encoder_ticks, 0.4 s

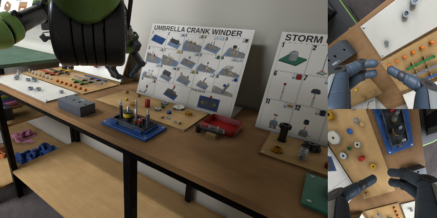R joints -45 16 90 -35 -85 -123, 485 100 114, 0 -1 -100, -96 27 0, 21, tips 0 -20 130, 12 18 130, -12 19 131. L joints 17 -4 113 -22 -76 -146, 460 377 109, 0 0 -100, 62 79 0, 17, tips 0 18 129, 12 -17 131, -12 -17 131. Torso joints 640. Base. Camera -50 -405 302, 78 51 -37, 56 -83 5
1532,2228,3072,1655,1081,653,21,0,-20,130,12,18,130,-12,19,131,2238,2007,3335,1795,1181,385,17,0,18,129,12,-17,131,-12,-17,131,640,0,0,2048

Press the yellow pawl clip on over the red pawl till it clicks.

1532,2387,2787,1650,1202,715,22,0,-20,130,12,19,131,-12,19,131,2237,2006,3336,1794,1181,386,17,0,17,130,12,-17,131,-12,-17,131,640,0,0,2048
